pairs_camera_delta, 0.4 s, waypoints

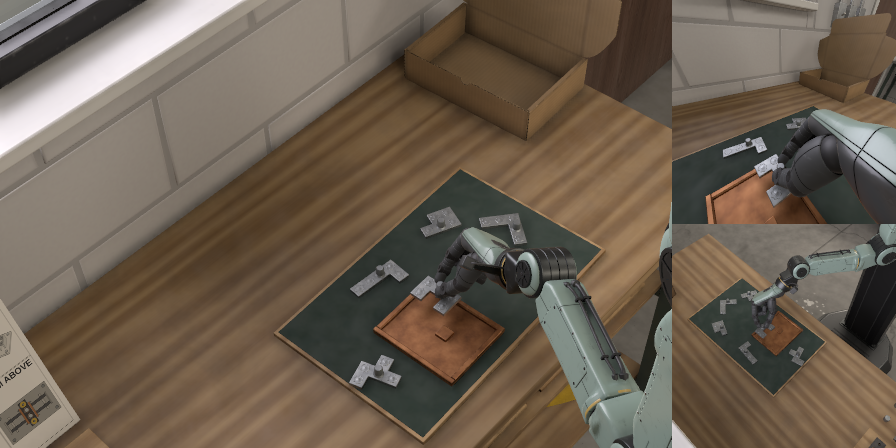R 176 98 1801, -50 55 66, 6 -74 67, 0, tips 20 43 148, 21 71 150, 8 54 76, -14 52 68. Base. Camera 1479, -5 -67 -74

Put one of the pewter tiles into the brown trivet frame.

position x=+1 y=+10 z=+9 rotation rx=-0.5 ry=-1.5 rz=+0.2 grip=+1 thumb thumb_x=+2 thumb_y=+13 thumb_z=-4 index index_x=+2 index_y=-14 index_z=-5 middle middle_x=+0 middle_y=+0 middle_z=+0 ring ring_x=+0 ring_y=-1 ring_z=+0 | base forward=+0 left=+0 turn_left=+0.0
